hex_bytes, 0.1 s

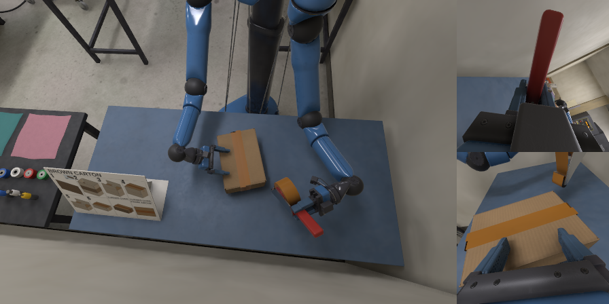R -66 945 298, 85 53 -2, -2 0 -100, 94. L 190 819 68, -91 2 -42, -29 -76 58, 26. Base. Camera 1067, -6 94 34, 100 6 0

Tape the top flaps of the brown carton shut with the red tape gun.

8008008008008008000007F47DD7B487981F78EFF0800800800
